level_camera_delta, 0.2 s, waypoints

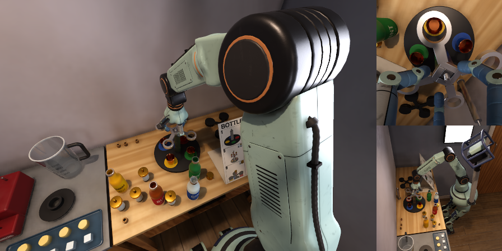R -51 516 452, -3 100 7, -42 -8 91, 54, tips 0 -24 146, 35 20 146, -35 20 146. Base. Camera 712, 0 73 68, 100 0 0

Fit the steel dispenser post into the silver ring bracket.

R500470536504499502512t500488500i501501500m499501500 B500500500
